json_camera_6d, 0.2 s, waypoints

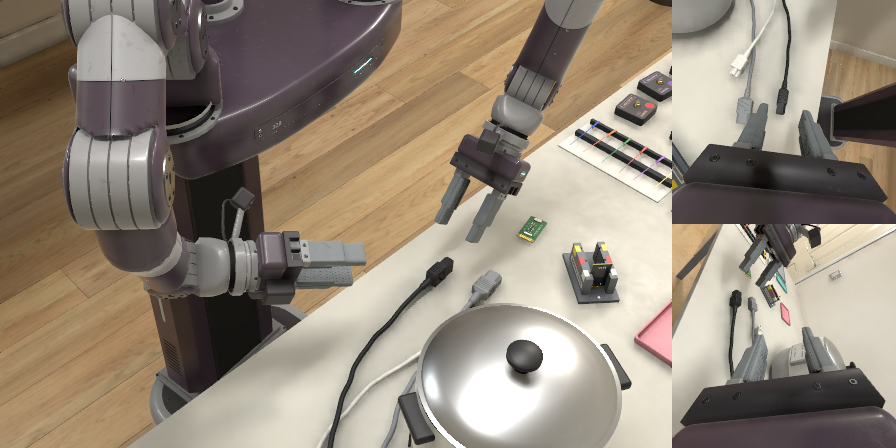R 16 52 1114, 95 0 30, 26 -48 -84, 50. L 178 2 1265, -42 88 24, -74 -48 47, 44. Base. Camera 976, 0 -71 -71
{"right": {"position": [0.016, 0.052, 1.114], "rotation": [-0.142, -0.877, 0.459, 0.261, -0.481, -0.837], "gripper": 0.050}, "left": {"position": [0.178, 0.002, 1.265], "rotation": [-0.524, -0.023, -0.852, -0.741, -0.481, 0.468], "gripper": 0.044}, "base": [0.000, 0.000, 0.000]}

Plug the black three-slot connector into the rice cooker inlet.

{"right": {"position": [0.016, 0.052, 1.114], "rotation": [-0.142, -0.878, 0.458, 0.261, -0.479, -0.838], "gripper": 0.050}, "left": {"position": [0.174, 0.032, 1.286], "rotation": [-0.521, -0.019, -0.854, -0.750, -0.467, 0.468], "gripper": 0.038}, "base": [0.001, 0.000, -0.001]}
